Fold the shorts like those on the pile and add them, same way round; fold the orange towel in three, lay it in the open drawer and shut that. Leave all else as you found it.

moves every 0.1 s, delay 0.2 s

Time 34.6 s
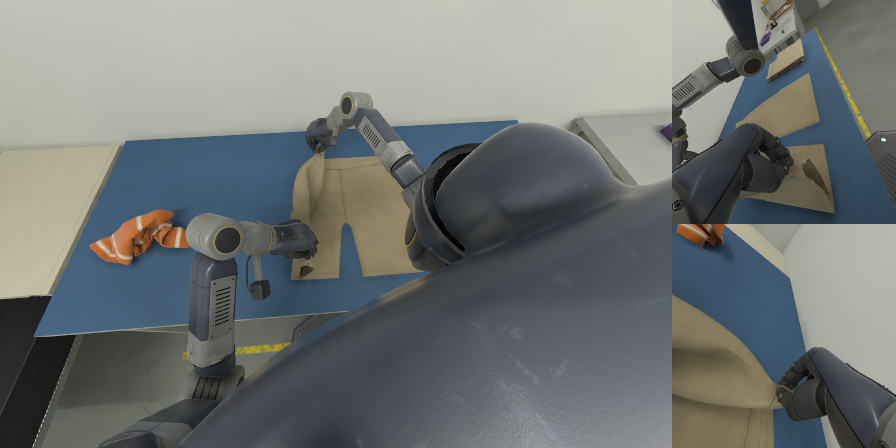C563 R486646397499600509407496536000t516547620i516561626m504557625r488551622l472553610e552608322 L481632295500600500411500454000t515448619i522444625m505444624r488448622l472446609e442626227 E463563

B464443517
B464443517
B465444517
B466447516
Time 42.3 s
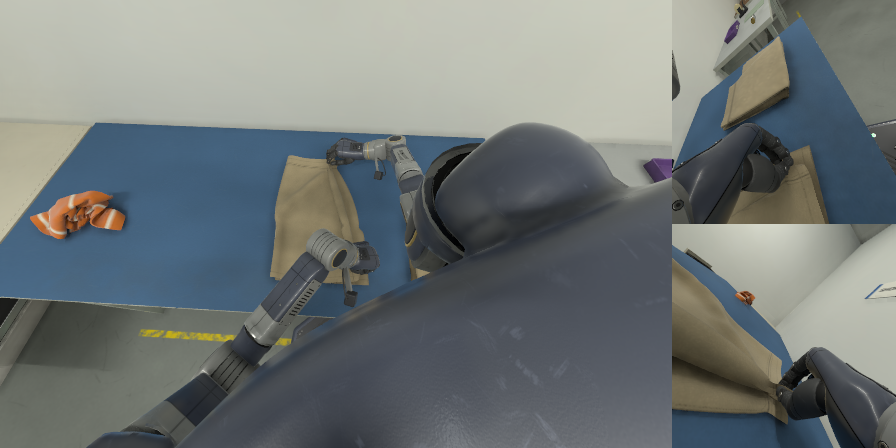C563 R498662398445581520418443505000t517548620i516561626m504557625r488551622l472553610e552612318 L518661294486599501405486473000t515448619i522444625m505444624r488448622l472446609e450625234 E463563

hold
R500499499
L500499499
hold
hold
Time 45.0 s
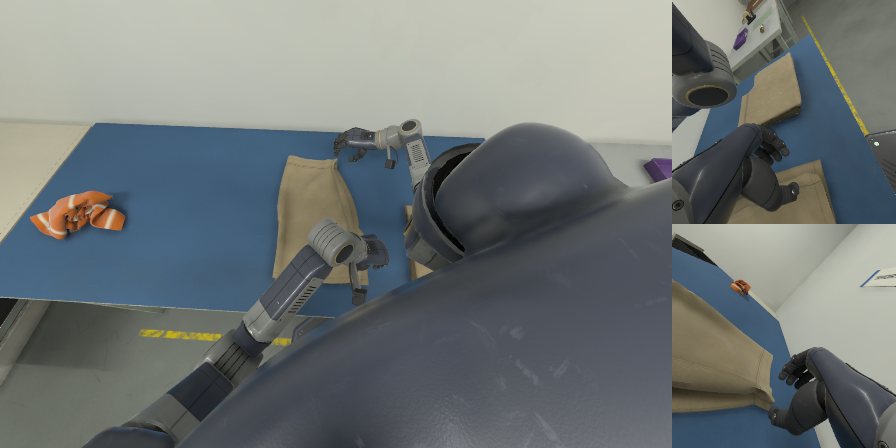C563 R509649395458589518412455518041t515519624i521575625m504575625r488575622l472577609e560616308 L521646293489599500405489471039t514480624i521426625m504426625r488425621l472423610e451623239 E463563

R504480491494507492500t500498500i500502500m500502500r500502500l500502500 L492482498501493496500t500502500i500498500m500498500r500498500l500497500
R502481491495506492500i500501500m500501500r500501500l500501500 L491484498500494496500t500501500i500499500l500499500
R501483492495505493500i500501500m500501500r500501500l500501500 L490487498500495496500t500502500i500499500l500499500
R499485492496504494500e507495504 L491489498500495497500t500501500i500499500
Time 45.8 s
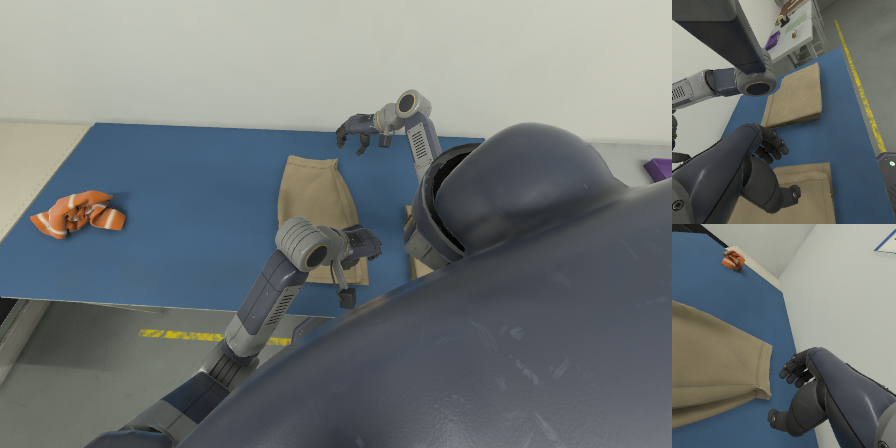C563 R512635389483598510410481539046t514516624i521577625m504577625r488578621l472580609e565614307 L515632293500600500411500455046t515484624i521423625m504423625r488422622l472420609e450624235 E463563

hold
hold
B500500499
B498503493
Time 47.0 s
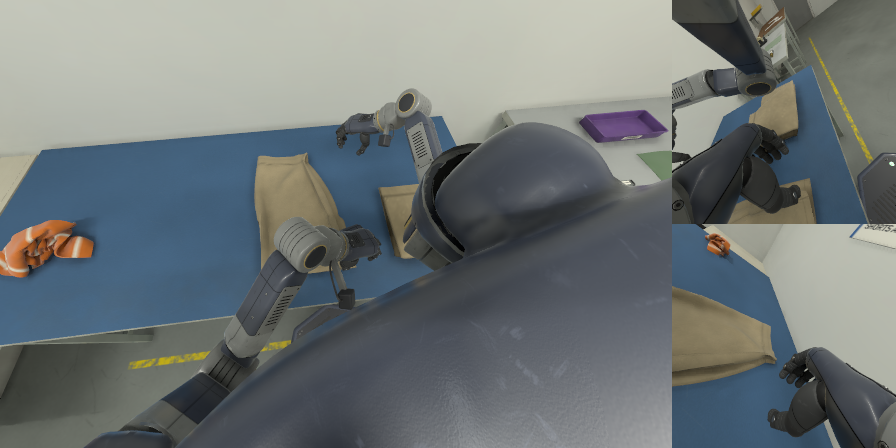C563 R512635389483598509410481539046t514516624i521577625m504578625r488578621l472580609e563614310 L515632292500600500411500455046t515484624i521422625m504423625r488422622l472420609e450624235 E463563

B482528424
B482527425
B483526428
B484524433
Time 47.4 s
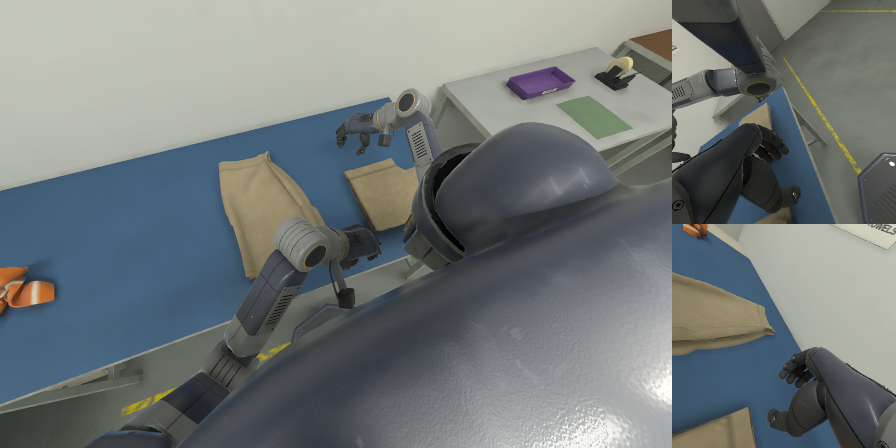C563 R512635389483598509410481539046t514516624i521577625m504578625r488578621l472580609e563614311 L515632292500600500411500455046t515484624i521422625m504423625r488422622l472420609e450624235 E463563

B485522441
B487518450
B490514460
B493510471
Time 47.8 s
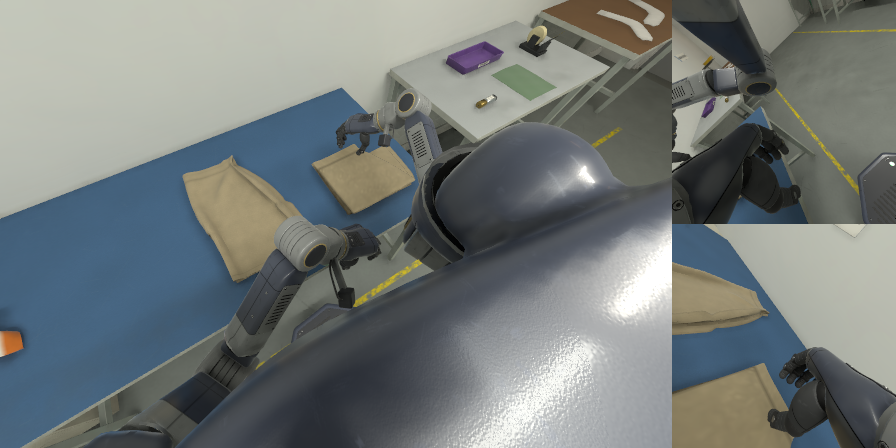C563 R512635389483598510410481539046t514516624i521577625m504578625r488578621l472580609e564614310 L515632293500600500411500455046t515484624i521422625m504423625r488422622l472420609e450624235 E463563

B496506484
hold
hold
B500500500
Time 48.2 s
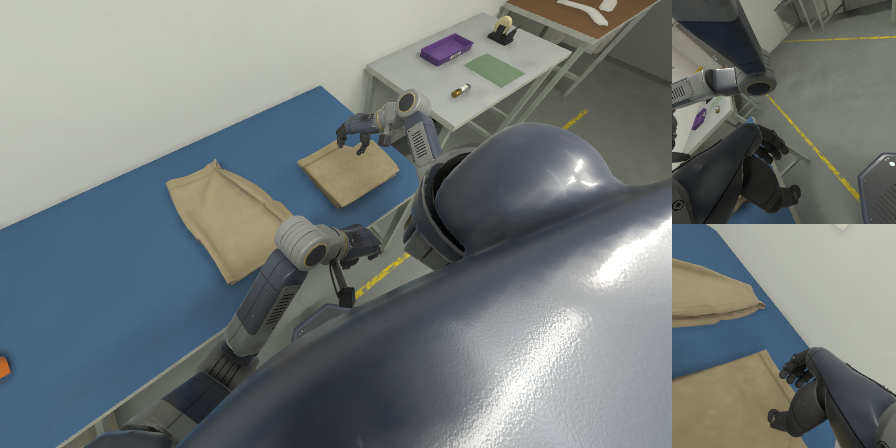C563 R512635389483598510410481539046t514516624i521577625m504578625r488578621l472580609e565614308 L515632293500600500411500455046t515484624i521422625m504423625r488422622l472420609e450624236 E463563

E514499
E541497
E574494
E599492
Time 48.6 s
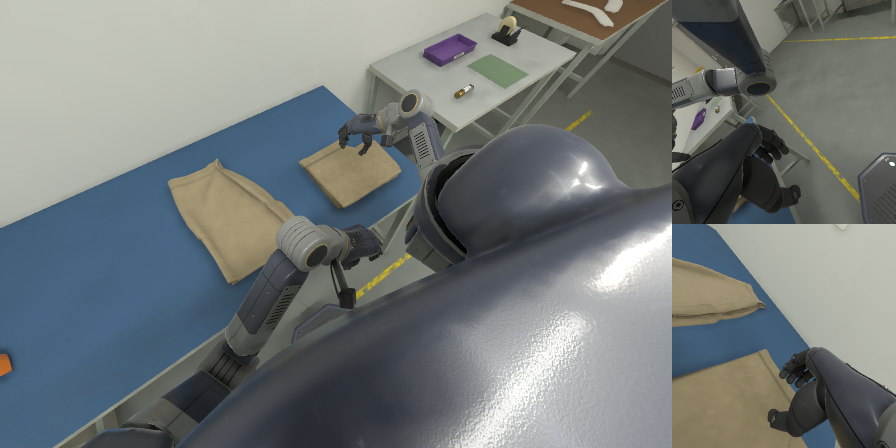C563 R517635389484598510411481541046t514516624i521577625m504578625r488578621l472580609e567614305 L517632292500600500410500457046t515484624i521422625m504423625r488422622l472420609e450624236 E465563

E607491
E594492
E563495
hold
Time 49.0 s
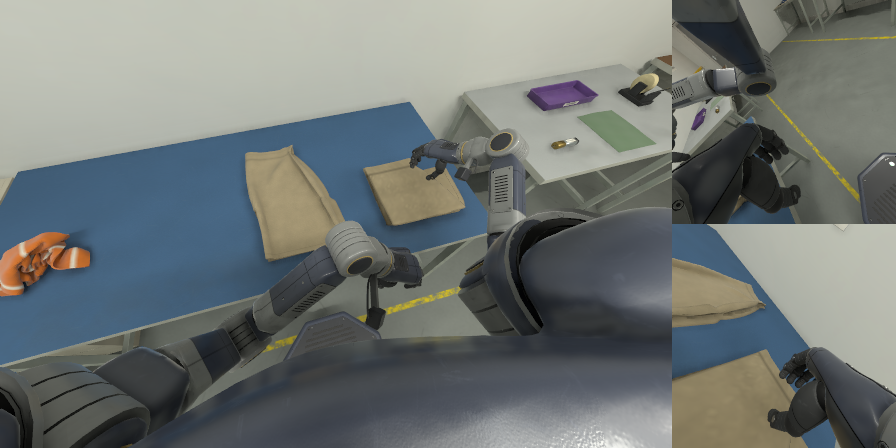C561 R577635369489598516434481573046t514516624i521577625m504578625r488578621l472580609e590615273 L538633281500600500400500496046t515484624i521422625m504423625r488422622l472420609e455625256 E488561

hold
hold
hold
hold
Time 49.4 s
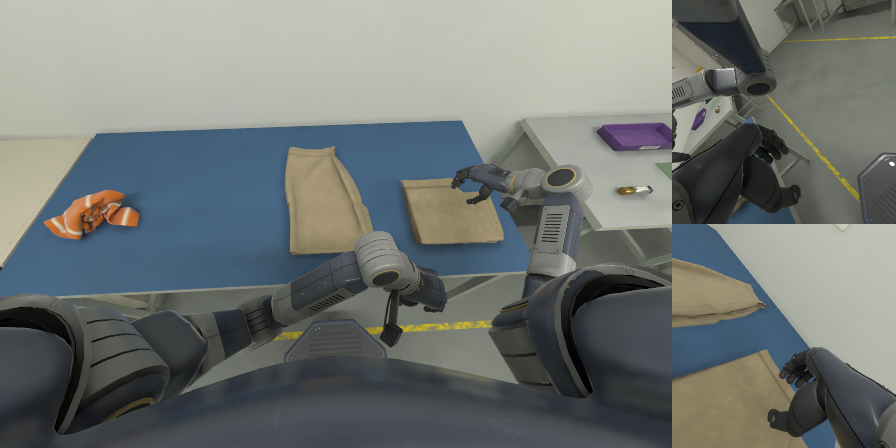C560 R598635355491598517447481583046t514516624i521577625m504578625r488578621l472580609e595615258 L545633274500600500401500513046t515484624i521422625m504423625r488422622l472420609e459625263 E497560

hold
R491499501500501500500t501498500i500501500m500501500r500501500l500502500 L487499502500497500500t500501500m500499500r500499500l500499500
R482499503499501500500t501497500i500503500m500503500r500503500l500503500 L475498504500494500500i500499500
R476499504499501499500 L467497506500492500500m500499500r500499500
R474499504499502499500t500496500i500504500m500504500r500504500l501503500 L464497508500491500500t500502500i500498500m500499500r500498500l500499500
R472499504498502499500 L462498510500490500500m500499500
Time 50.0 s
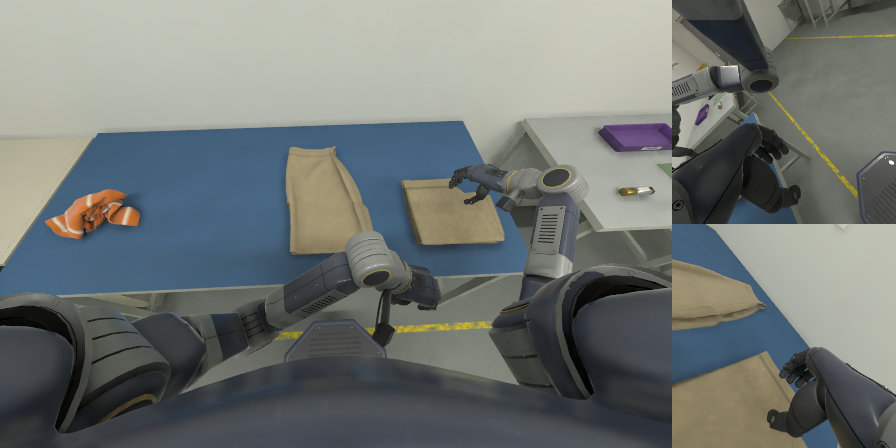C560 R594635356491598517448481583049t515515624i521578625m504579625r488579621l472581609e594616258 L540633275500600500400500508047t515484624i521422625m504422625r488422622l472419609e456627260 E497560

R470499505498502499500t500496500i500503500m500503500r500503500l500503500 L461498512500490501500t500502500i500498500m500498500r500498500l500498500
R469499506498503499500i500503500m500503500r500503500l500503500 L459498514500489501500
R467499507498503500500t500497500i500503500m500503500r500503500l500503500 L457498516500488500500t500502500m500498500r500498500l501498500
R464499507498503500500t500497500i500503500m500503500r500504500e496500508 L456498518500488500500i500499500r500499500
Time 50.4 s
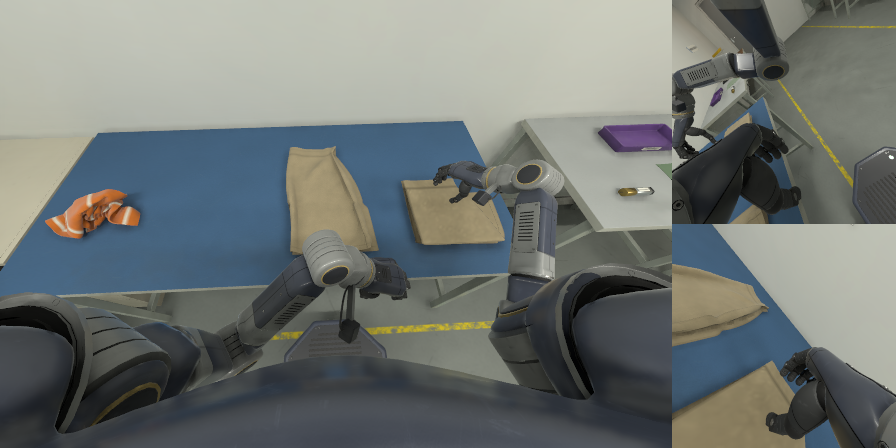C560 R583635358493599514450484585057t515511624i521582625m504582625r488583621l473585609e591617260 L525632280501600500400501493050t515486624i521420625m504421625r488420622l472418609e448629249 E497560

R463499507498503499500t500496500i500503500m500503500l500503499 L456498520500487501500t500502500i500498500m500498500r500498500l500498500
R463499507498503499500t500496500i500504500m500504500r500504500 L457499523501487501500r500499500l500499500
R461500507498503499500l500503499 L458499525500486501500t500502500i500498500m500498500r500498500l500498500
R460499508498503499500t500495500i500505500m500505500r500505500 L459499526500486501500l500499500
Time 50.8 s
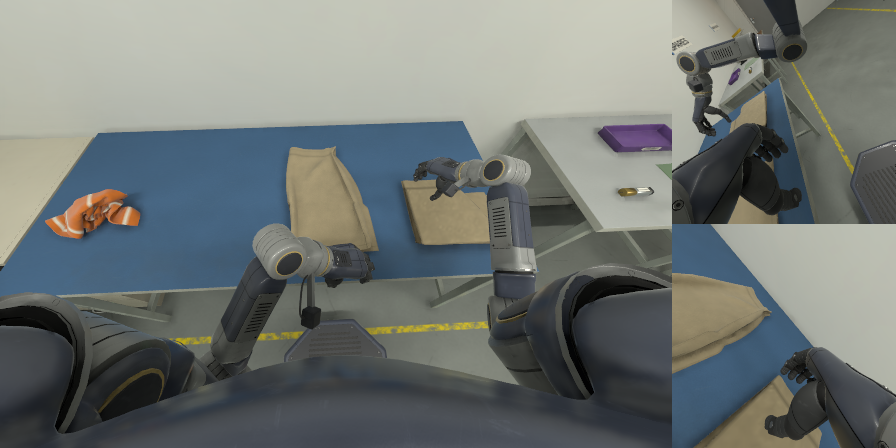C560 R568635362495599511454488588064t515508624i521586625m504586625r487587621l472588609e589618264 L506631288501600500403501475054t515488624i521419625m504419625r488418622l473416609e445629237 E497560

R460500508498503499500 L460499527500486501500t500502500i500498500m500498500r500498500l500498500
R459501508498503499500t500494500i500505500m500506500r500505500l500504499 L462499529500485500500l500499500
R457503508498504499500m500504500e493495522 L465500530500485500500t500502500i500498500m500498500r500498500l500498500
R455504509498504499500t500494500i500506500m500506500r500506500l500507497 L468500532501486501500l500499500
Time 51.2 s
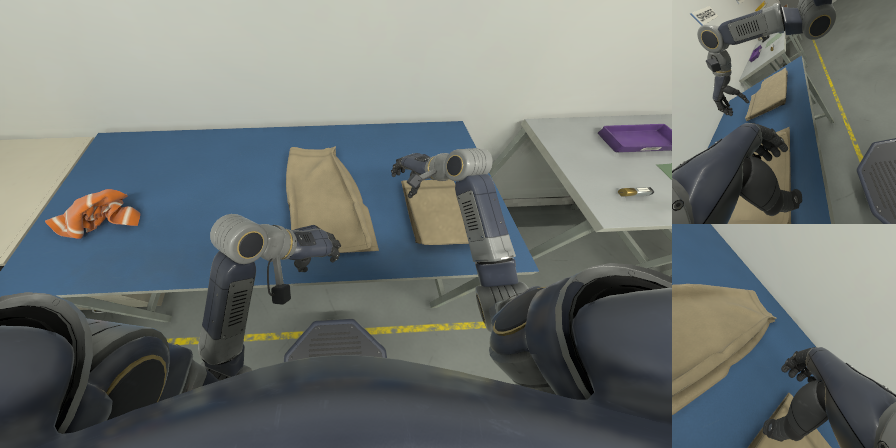C560 R553636365496600508458491590072t515503624i521590625m504590625r487591622l472591608e586617271 L490631298500600500409500457057t515489624i521417625m504417625r487416622l472414609e446629235 E497560

R456505509498504499500r500504500l500504498 L470500532500486501500t500502500i500498500m500498500r500498500l500498500
R457507508499504500500t500495500i500506500m500506500r500506500l500505497 L473500532500486500500l500499500
R459509507499504500500t500496500 L475500533501486500500t500502500i500498500m500498500r500498500l500499500
R463510506498504499500t500495499i500504500m500505500r500505500l500504498 L478502534501487501500
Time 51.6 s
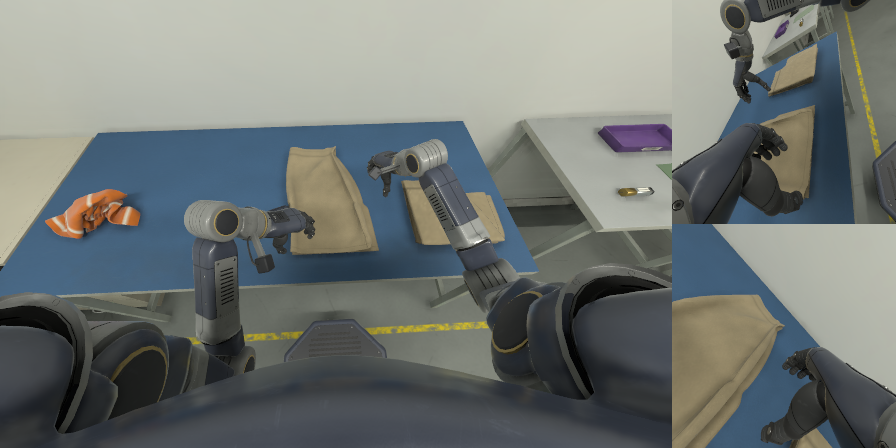C560 R532638369499600504463496593087t515496624i521598625m504597625r487598622l472598606e581615281 L474631313500600500423500436061t515491624i521415625m504415625r487414622l472411609e448629242 E497560

R468510506499504499500i500503500m500504500r500504500l500502500 L479504536500487501500t500503500i500498500m500498500r500498500l500498499
R473511505499503500500t500496499i500504499m500505500r500505500l500502499 L481505537500488500500r500498500
R477512504499503500500l500502499 L483506537501488500500i500498500m500498500r500498500
R482515502499502499500l500503498e490496509 L485507536501489500500l500497499
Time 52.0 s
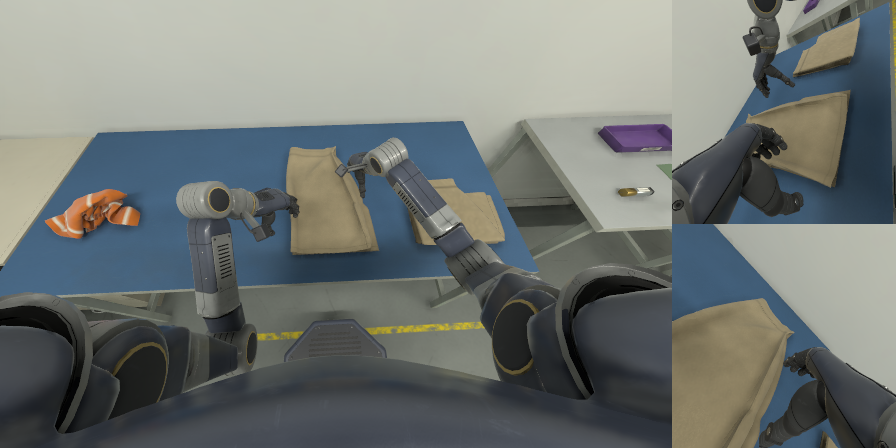C560 R516642372500600501469499595096t515491624i522603625m504603625r487603622l472602603e574613289 L464632329500600499437499422065t515493624i521413625m504413625r487412622l472410609e448628252 E497560

R485519501e493498506 L487507535501490500500t500502500i500498500m500498500r500498500l500496499
R489522501500500500500 L490506533501490501500
R491524500 L492506530501491501500i500498500m500498500l500497499
R493524499 L494506527501493500500r500499500
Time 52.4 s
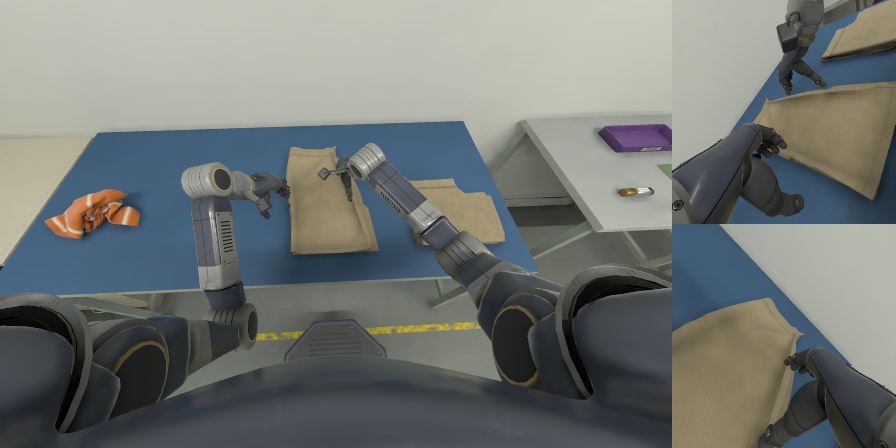C560 R507649374501600499472501596096t515488623i522606624m504606625r487607622l473602603e569611293 L457635345501600499451500413069t515495624i521411625m504411625r487410622l473410609e447627261 E497560

R495522499500500500500 L495505523501494500500
R497518499 L497502513501496500500
R499515499
R501512499 L500500499
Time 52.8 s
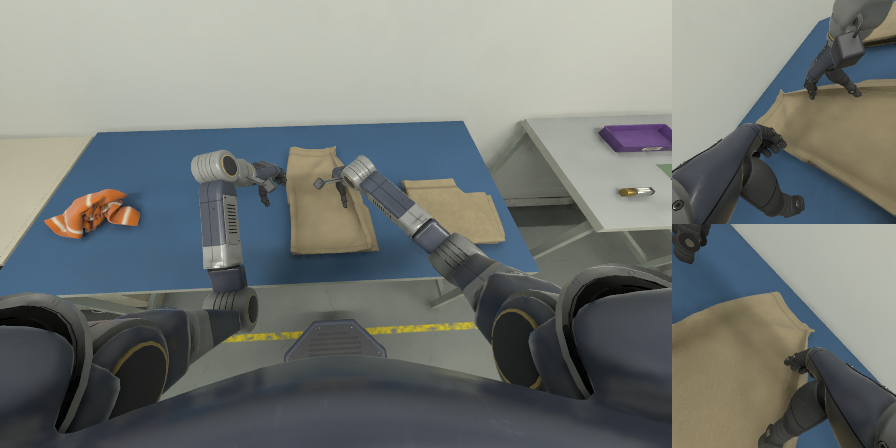C560 R504660374501600499472501596096t515488623i522606624m504606625r487607622l473601604e566613292 L453638358500600500462500408072t515497624i521409625m504409625r487409622l473408608e446624268 E497560

R500509499
R500506499
R500504499
hold
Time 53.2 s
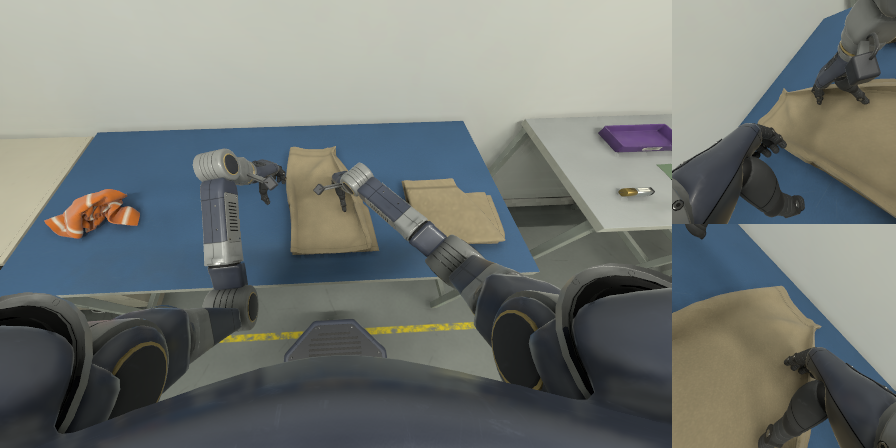C560 R504665374501600499472501596096t515488623i522606624m504606625r487607622l473601604e565614291 L453638359500600500463500407072t515497624i521409625m504409625r487409622l473408608e446624269 E497560

hold
hold
R501501499499500500500
L501499499
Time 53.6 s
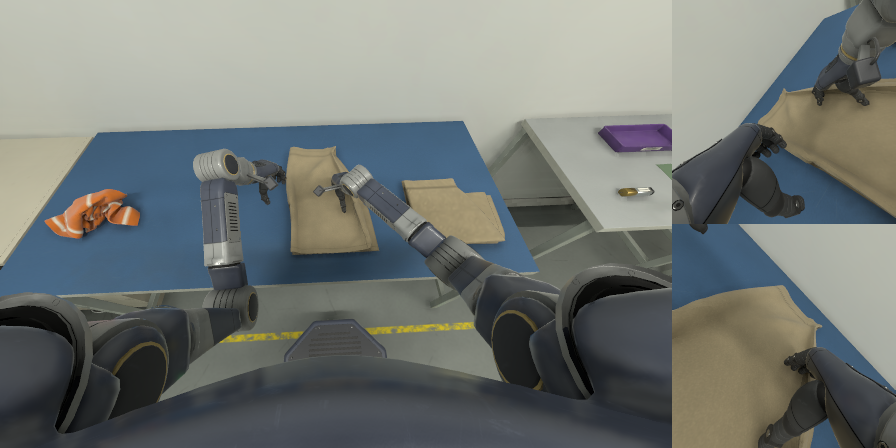C560 R504666374500600500472500596096t515488623i522606624m504606625r487607622l473601604e565614291 L453638359500600500463500407072t515497624i521409625m504409625r487409622l473408608e446624269 E497560

Rm501500500
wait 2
R502501499
R505501500
R507501501
R509500501
R511500501
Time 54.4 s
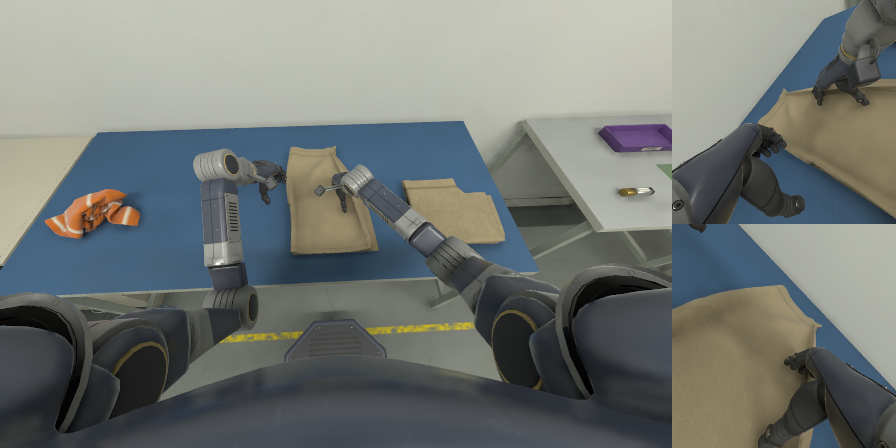C560 R504666375500600500472501596096t515488623i522606624m505607625r487607622l473601604e565614291 L453638359500600500463500407072t515497624i521409625m504409625r487409622l473408608e447624269 E497560

R511501501m498499501
R511500501
R511500501
R511501502m497498500
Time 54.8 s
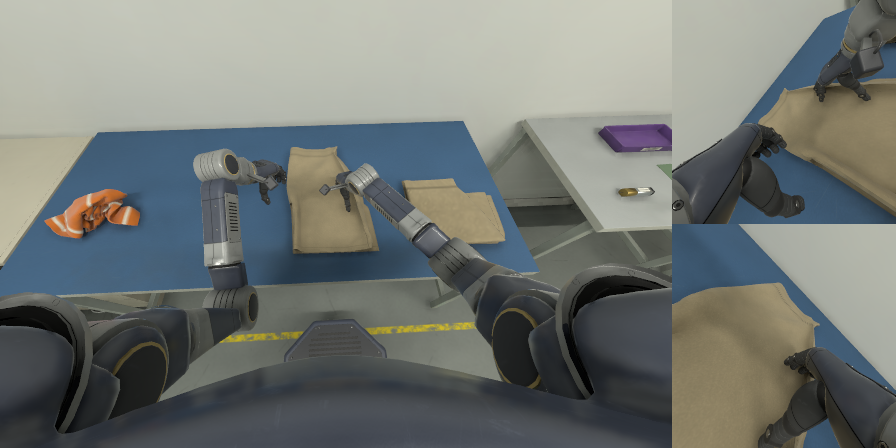C560 R508666375500600499472501596096t515488623i522606624m506607625r487607622l473601604e567614290 L453638359500600500463500407072t515497624i521409625m504409625r487409622l473408608e447624269 E497560

R510501501
R509500501
R507500500
hold
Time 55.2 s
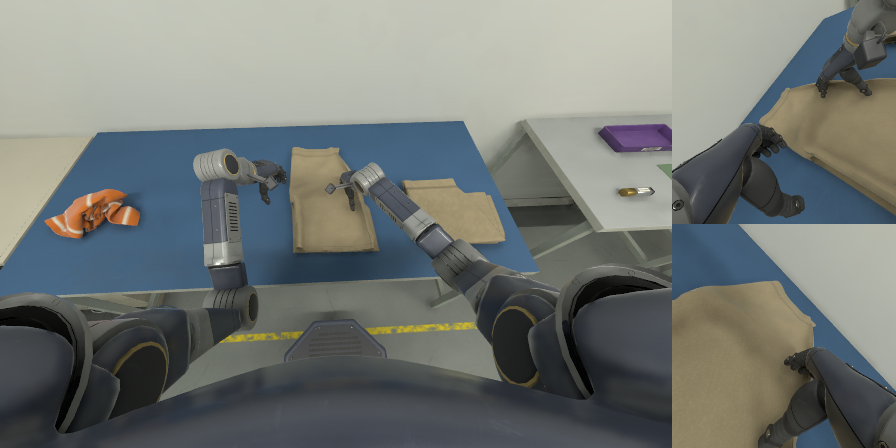C560 R512666376500600499471501596096t515488623i522606624m504607625r487607622l473601604e568615289 L453638359500600500463500407072t515497624i521409625m504409625r487409622l473408608e447624269 E497560

hold
Rm499499501
hold
R501499500500500500500m500499500r500497500l499501500 Li500501500m500501500r500501500
R501489499500497500500t500508502i499496501m500497500r500494500l499499501e506495504 L501500501500503500500
R501479499501493500500t500518504i499491503m500494501 L502500502500506500500t500499500r500502500l500501500
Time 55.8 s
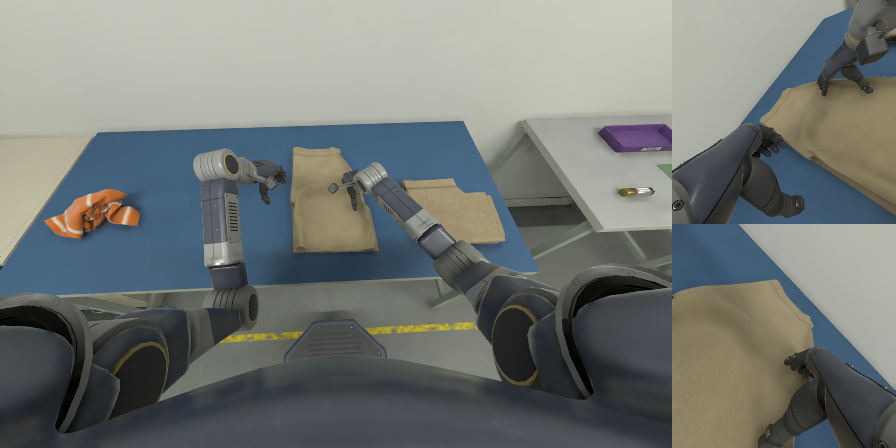C560 R513666376500600499472501596096t515488623i521606624m504607625r487607622l473601604e569615289 L453638359500600500463500407072t515497624i521409625m504409625r487409622l473408608e447624269 E497560

R501474499502490501500t501534504i499481504m500488501r500495500l500497501 L502500503501507500500t501494500i499503500m500501500r500501500
R500475499502489501500t501531502i500483503m500489500r500495500l500496502 L502501503501508499500t500497500m500502500r500502500l500502501
R500481499501488501500t500490498i500502499m500502499r500497500l500499501 L503501503501510499500t501493500i500504500m500503500
R501488499501487501500t500490499i500505499m500502500r500497500l500499500 L503502504502511499500t500499500i500502500m500503500r500503500l500502501
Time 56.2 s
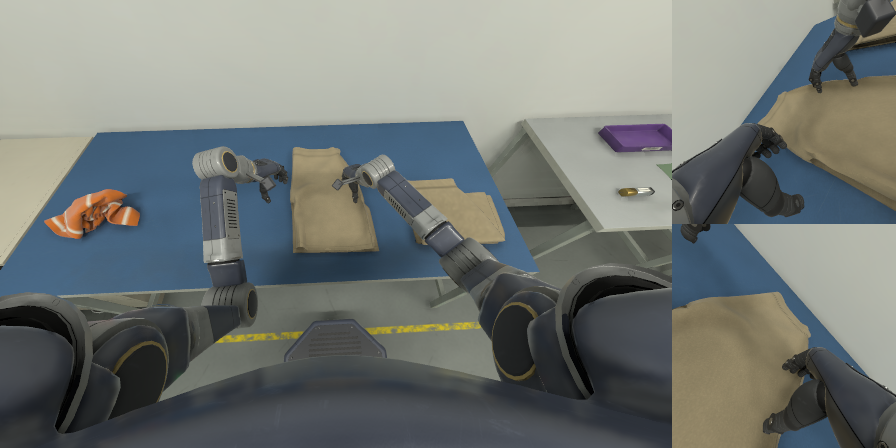C560 R514658376500600501461499592069t515511627i520592628m504597626r487600622l472598606e572613289 L454638360501600501455501411068t515494624i521411625m504410625r487410622l473409608e446623270 E497560

R502492499501485502500t499479497i500510498m500500499 L503504505502512499500t500495500i500502500m500501500r500502500
R503493499501484502500t500493498i500502499m500496500r500495500l500499501 L503505505501512499500t500501500m500503500r500503500l500503500
R504494499502484501500t500495498m500496500l500498501 L504506505501513499500i500501500
R505495498502484501500t500500499i500495499m500495500r500495500l500494503 L504507505502513499500t499500500i500502500m500504500r500503500l500502500
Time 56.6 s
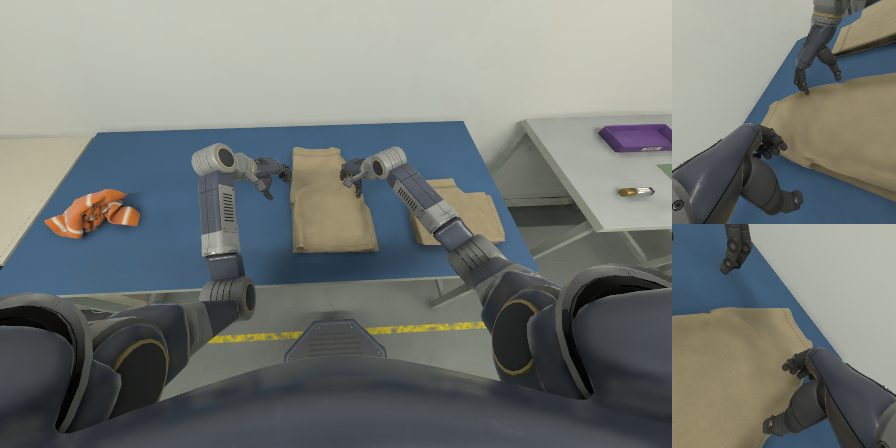C560 R514653376497600503442496582079t515502626i521596627m504596625r487596622l472596606e576611291 L455640363502600503440504420061t515490624i521414625m504413625r487413622l473411609e445622273 E497560

R505496498501483502500t500503499i500492499m500495500r500495500l500495502 L504507506502513499500t500495500i500502500m501500500l500501500
R505497498501483502500t500504500i500491499m500495500r500495500l500494502 L504507506502513499500t500498500i500503500m500502500r500502500l500502500
R505498499502483501500t500505500i500496500m500495500r500495500e505492507 L505508506502513498500t501494500i500503500m500502500
R505499499502484501500t500506500i500495500m500495500r500495500l500496500e503492508 L505509506503513498500t500501500i500502500r500502500
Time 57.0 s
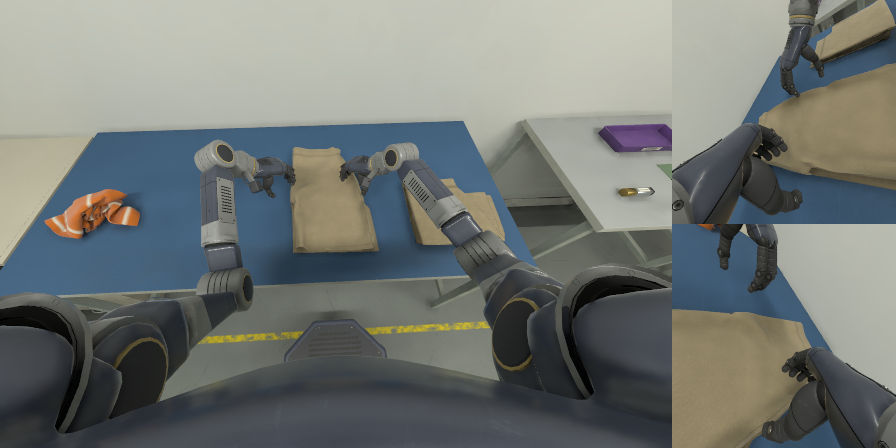C560 R516651376495600504426494567076t515501624i521591626m504592625r487591622l472592608e578609292 L457643365504600504427506432058t515490624i521416625m504416625r487416622l473413609e443620277 E497560

R505500499503484502500m500495500e500493507 L505510506503512499500t500501500r500501500
R504502498503484502500t500505500i500496500m500495500r500497500l500497500 L504511506503512499500t500501500m500501500r500501500l500501500
R504505499503485502500m500499500 L504512505504511498500r500501500
R503507499503486501500t500513500i500493500m500497500r500498500l500498500 L505513505504510498500l500501500
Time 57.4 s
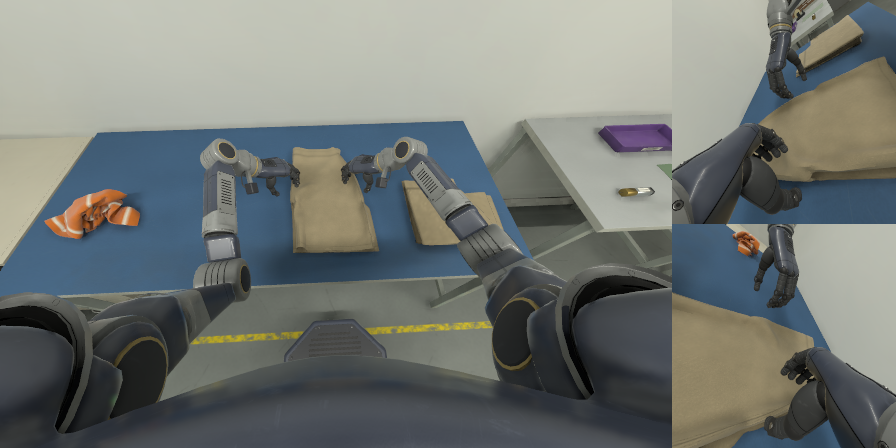C560 R518652376491599506411489544062t515507624i521584625m504585625r488584622l472586609e580606294 L459648369507600507414510449054t515488624i521418625m504418625r487418622l473415609e442618281 E497560

R503507499503488501500t500503500i500498500m500499500 L504513505503510499500i500501500m500501500
R503507499503489501500t500511499i500494499m500495499r500498500l500499500 L504512504502509499500r500501500l500501500
R504507499502490501500t500497500i501501500m500498500l500499500 L504510504502507499500t500495500i500503500m500501500
R503505498502491501500 L503508503502506499500t500499500i500501500
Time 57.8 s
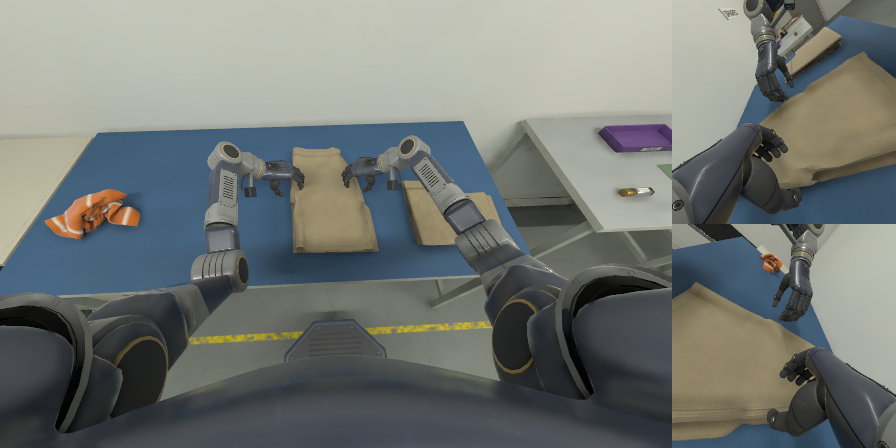C560 R519655376488599508404486525051t515515624i520579625m504582625r488582622l472584609e578605296 L461654371511599510408514464053t515487624i521419625m504419625r487418622l473417609e441615285 E497560

R501503498 L502505501502504499500
Rt500498500i500501500
hold
Lt500501500
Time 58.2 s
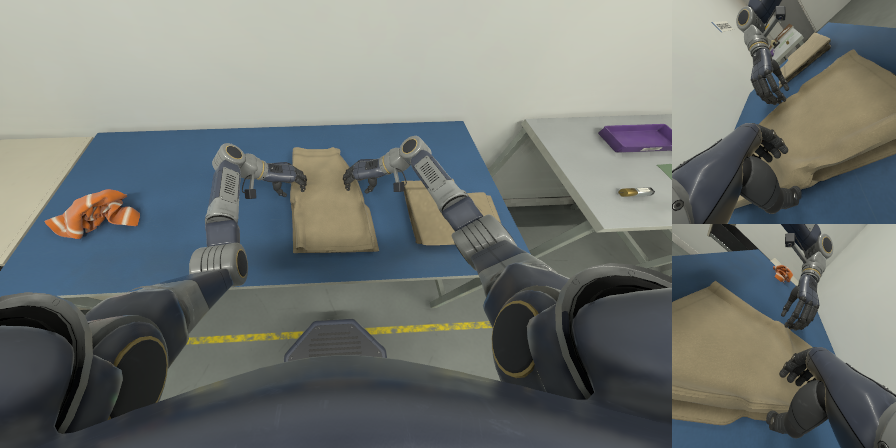C560 R520657376486599509402484514052t515513624i521580625m504580625r488581622l472583609e577604298 L463657373513598511405516472050t515486624i521420625m504419625r488419622l473417609e440613288 E497560

hold
hold
R501499499
R502499499
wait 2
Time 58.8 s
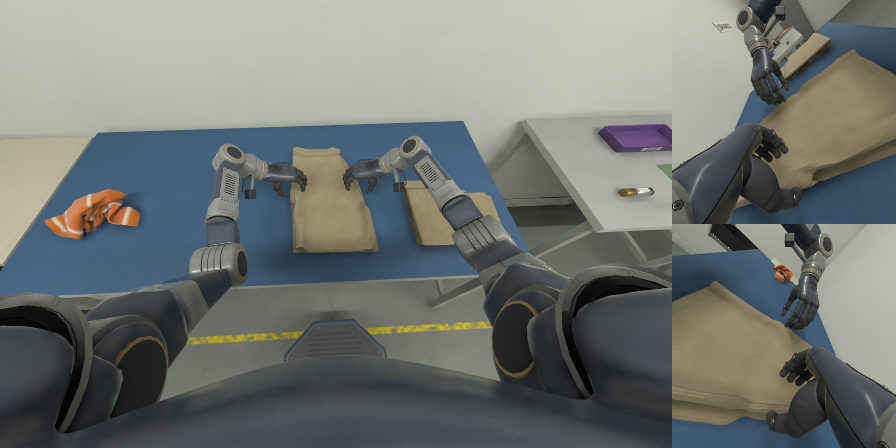C560 R520657376486599509402484514052t515513624i521580625m504580625r488581622l472583609e577604298 L463657373513598511405516472051t515487624i521420625m504419625r488419622l473417609e441613288 E497560

hold
R501508498500500499500 L501508499499500501500
R503517497500500498500 L502517500499500502500
R502519498 L502518500
R501516499 L501515499
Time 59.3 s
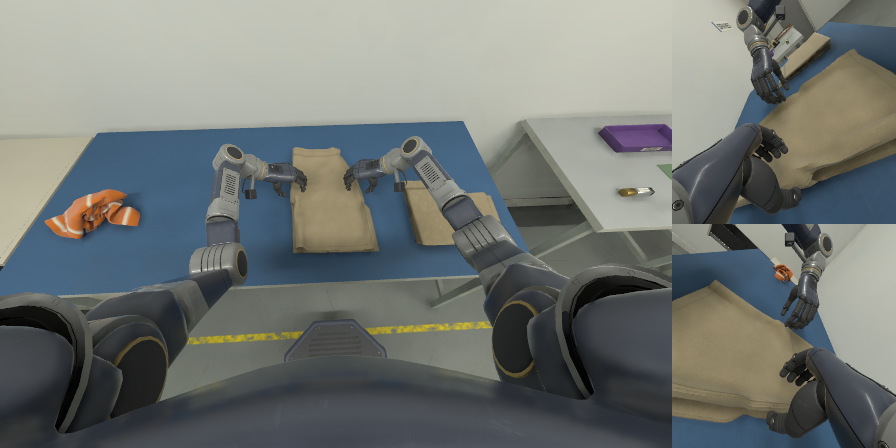C560 R521658376486599509402485515052t515513624i521580625m504580625r488581622l472583609e576604298 L463658373513599511405515471051t515487624i521420625m504419625r488419622l473417609e441612288 E497560

R500512499 L500512499
R500508498 L500509498
R500505498 L500505499
R500505499 L500505498
